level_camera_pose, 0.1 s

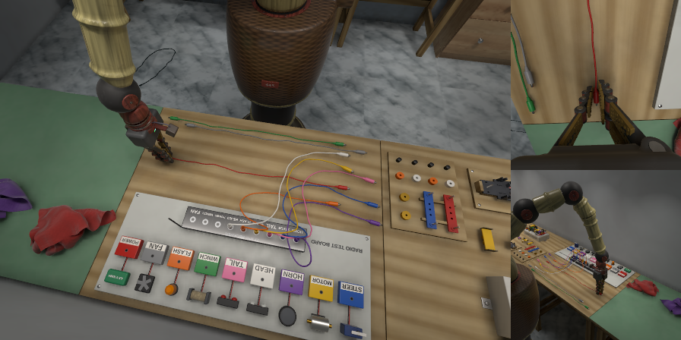R -293 657 359, 0 100 0, -20 0 -98, 11. Base. Camera 680, -1 91 42, 100 1 0
R427664340500600500480500402011 B500500500

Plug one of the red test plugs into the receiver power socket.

R429657337505600500477501403000
